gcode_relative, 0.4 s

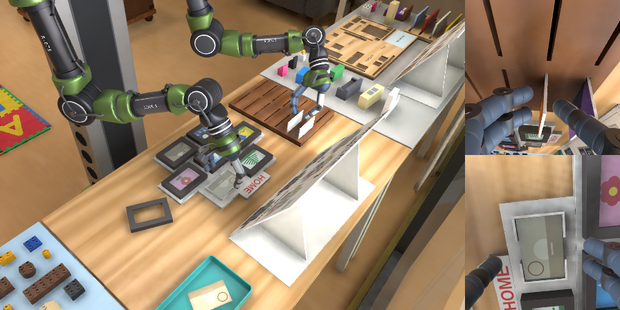R 498 -71 63, -2 0 -100, -100 5 2, 80, tips 0 -49 146, 12 48 147, -12 48 147. L 521 307 53, -3 -57 -82, 100 -5 0, 19, tips 0 19 146, 12 -18 147, -12 -17 146. Base. Camera 924 -625 839, -41 57 -71, 79 61 4

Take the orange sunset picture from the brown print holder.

T1 G91 G1 X0.2 Y-0.2 Z-13.9 A-0.1 B-0.4 C0.5 S69.5
T1 M100 (thumb) 0.0 4.9 -0.1
T1 M100 (index) 0.0 -4.7 0.0
T1 M100 (middle) 0.0 -4.7 0.0
T2 G91 G1 X0.0 Y0.0 Z0.0 A0.0 B0.0 C0.0 S8.9
T2 M100 (thumb) 0.0 -4.9 0.0
T2 M100 (index) 0.0 5.6 -0.8
T2 M100 (middle) 0.0 4.4 0.4
